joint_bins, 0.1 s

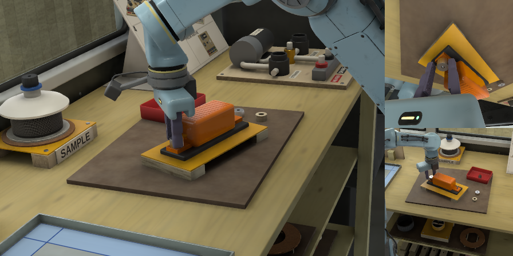R joints -29 34 -51 96 8 75 86, 565 -48 927, 1 0 -100, 67 -74 0, 27. Torso joints 395. Camera 97 807 1331, 42 -83 -38, -90 -43 -6

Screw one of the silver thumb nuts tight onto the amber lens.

127 126 127 125 124 133 128 96 128
